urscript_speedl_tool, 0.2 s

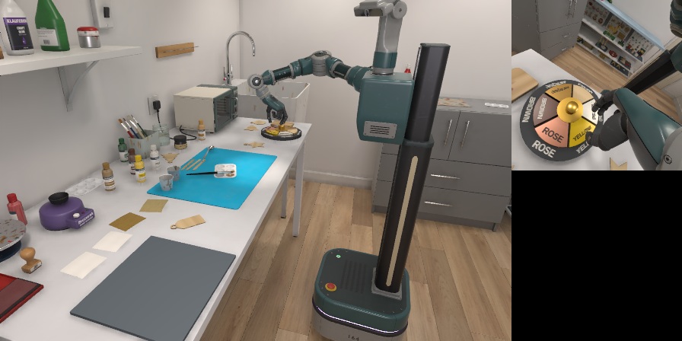R 103 468 1632, -1 99 15, 97 5 -24, 40, tips 15 19 125, 24 74 125, 6 75 125, -10 41 66, -21 39 59. Base. Camera 554, 0 41 91, 100 -1 0

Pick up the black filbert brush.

speedl(in_tool([-0.095, -0.037, -0.028, 0.18, 0.26, -1.25]), a=5)
rq_move(150)
set_thumb([0.000, 0.000, 0.000])
set_index([0.000, 0.000, 0.000])
set_middle([0.000, -0.005, 0.000])
set_ring([0.000, 0.000, 0.000])
set_little([0.000, 0.000, 0.000])
set_base([0.000, 0.000, 0.00])
